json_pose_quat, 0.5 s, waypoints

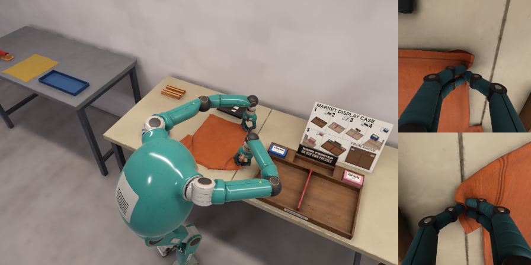R 474 -46 816, -9 16 -98, -47 87 19, 1, tips 0 -9 142, 12 10 145, -12 9 144. L 684 142 834, 0 0 -100, 46 -89 0, 0, tips 0 6 144, 12 -6 146, -12 -6 146. Base. Camera -316 -837 2176, 38 60 -71, 84 -54 -1
{"right": {"position": [0.474, -0.046, 0.816], "rotation": [0.024, 0.244, -0.965, -0.090], "gripper": 0.001, "thumb": [0.000, -0.009, 0.142], "index": [0.012, 0.010, 0.145], "middle": [-0.012, 0.009, 0.144]}, "left": {"position": [0.684, 0.142, 0.834], "rotation": [0.002, -0.971, -0.239, 0.000], "gripper": 0.000, "thumb": [0.000, 0.006, 0.144], "index": [0.012, -0.006, 0.146], "middle": [-0.012, -0.006, 0.146]}, "base": [0.000, 0.000, 0.000]}

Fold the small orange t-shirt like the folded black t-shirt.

{"right": {"position": [0.473, -0.044, 0.828], "gripper": 0.000, "thumb": [0.000, -0.004, 0.142], "index": [0.012, 0.005, 0.144], "middle": [-0.012, 0.006, 0.144]}, "left": {"thumb": [0.000, 0.000, 0.142], "index": [0.012, -0.002, 0.144], "middle": [-0.012, -0.002, 0.144]}}
